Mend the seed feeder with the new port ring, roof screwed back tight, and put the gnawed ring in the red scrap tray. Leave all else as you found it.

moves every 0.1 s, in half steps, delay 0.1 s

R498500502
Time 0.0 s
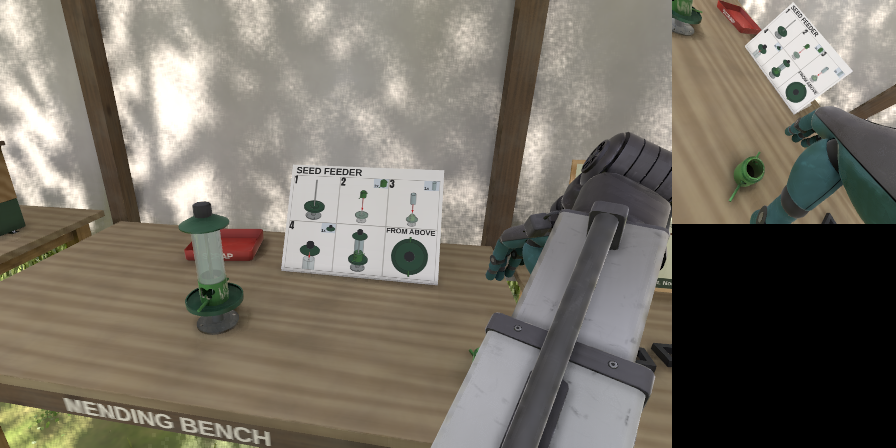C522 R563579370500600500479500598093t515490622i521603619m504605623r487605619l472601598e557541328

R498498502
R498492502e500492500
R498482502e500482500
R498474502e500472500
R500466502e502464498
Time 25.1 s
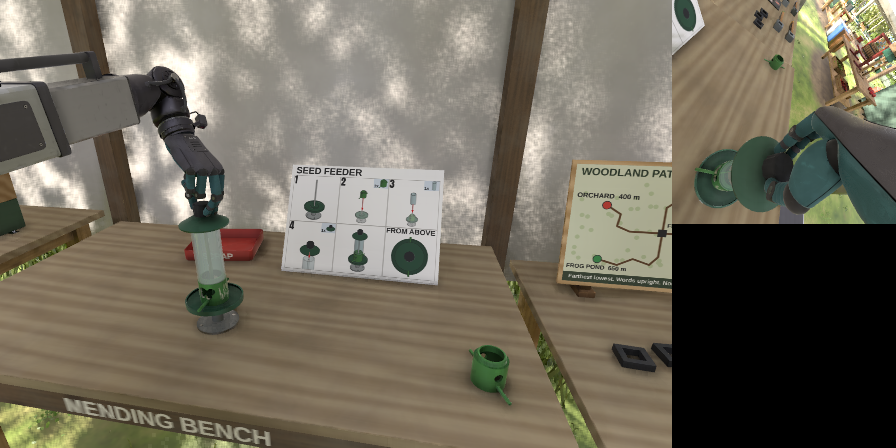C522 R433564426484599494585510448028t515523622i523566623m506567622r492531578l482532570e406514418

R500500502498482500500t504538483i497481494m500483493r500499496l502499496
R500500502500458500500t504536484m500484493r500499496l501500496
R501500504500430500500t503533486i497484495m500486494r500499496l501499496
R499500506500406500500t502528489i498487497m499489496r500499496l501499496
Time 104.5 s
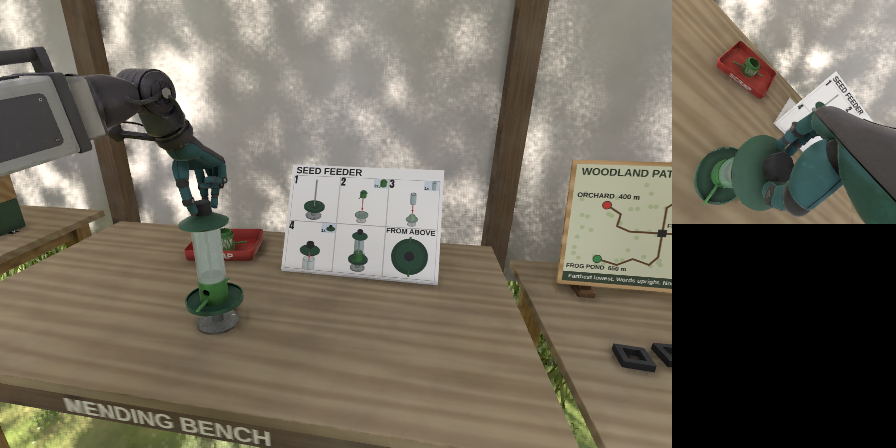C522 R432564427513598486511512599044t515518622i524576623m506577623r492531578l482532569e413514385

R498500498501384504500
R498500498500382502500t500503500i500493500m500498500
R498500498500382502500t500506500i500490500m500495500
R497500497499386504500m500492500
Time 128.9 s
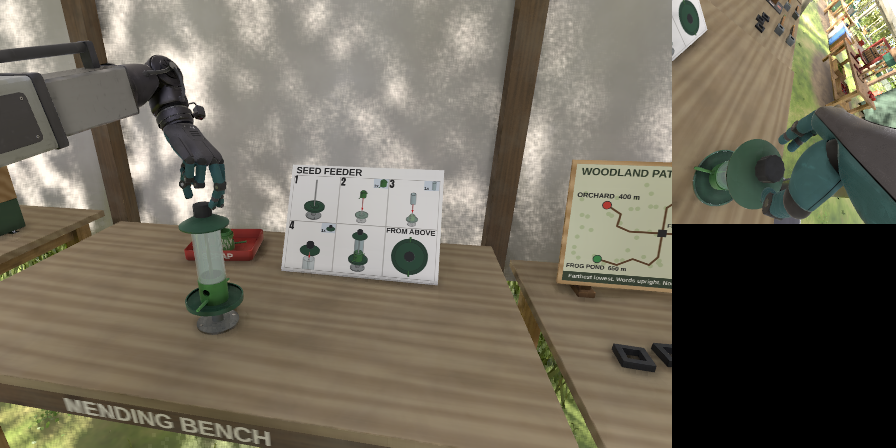C522 R432556427484598493587511452061t514510622i524587623m506586623r492531577l482532568e404507418

R447452530500452500500
R440456534500446500500
R440460532500448500500
R452470525500458500500
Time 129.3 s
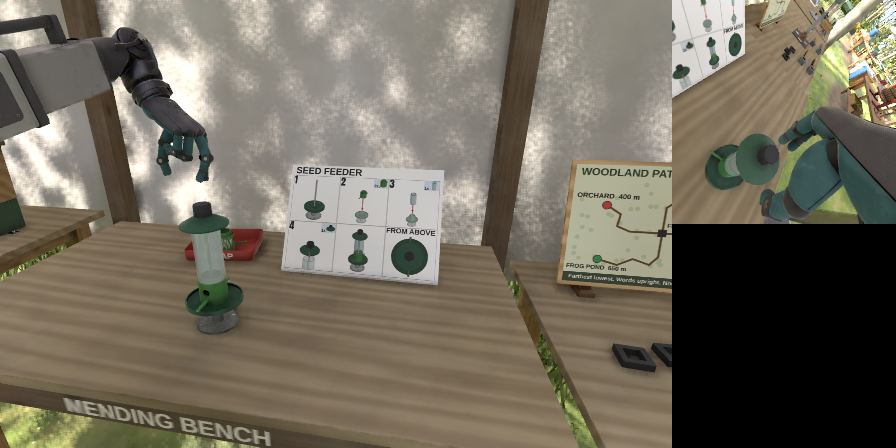C522 R423547432487598488597511480061t515510622i524585623m506586623r492531578l482532570e394500417

R469480517500470500500
R484490510
R495496505500496502500
hold
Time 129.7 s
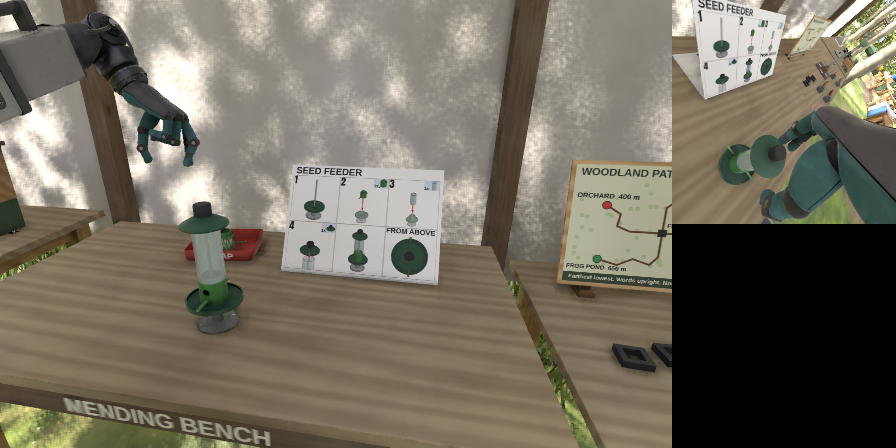C522 R415542436490598485599510503061t515510622i524585623m506586623r492531578l482532570e387496415

R500500502500500500500
hold
hold
hold
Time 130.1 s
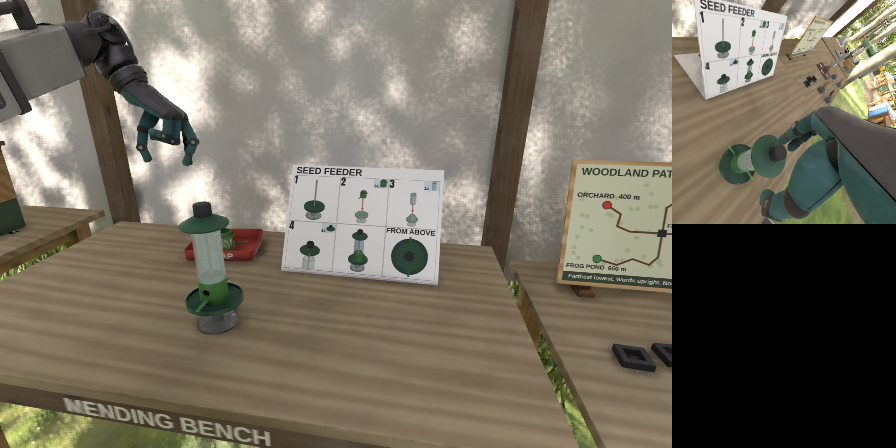C522 R415542436490598485599511504061t515510622i524585623m506586623r492531578l482532570e387496415

hold
hold
hold
hold
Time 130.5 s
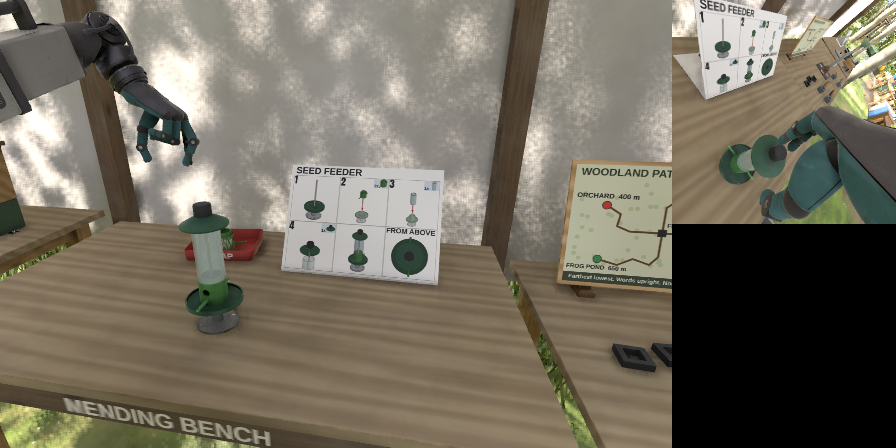C522 R415542436490598485599511504061t515510622i524585623m506586623r492531578l482532570e387496415

hold
hold
hold
hold
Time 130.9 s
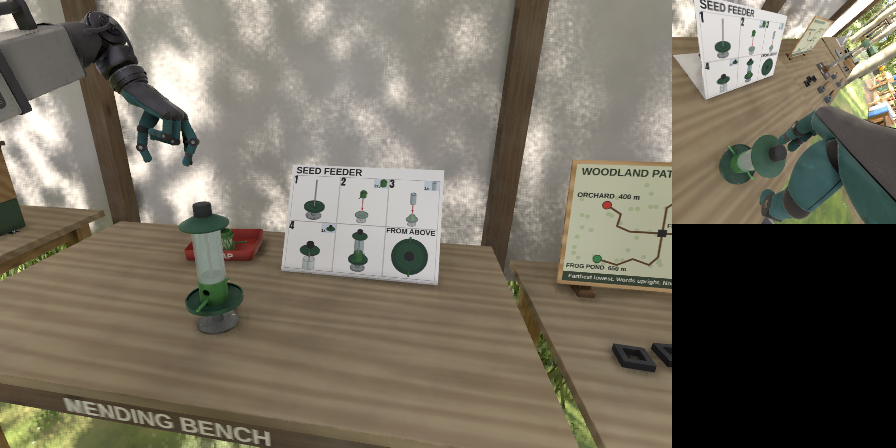C522 R415542436490598485599511504061t515510622i524585623m506586623r492531578l482532570e387496415

done
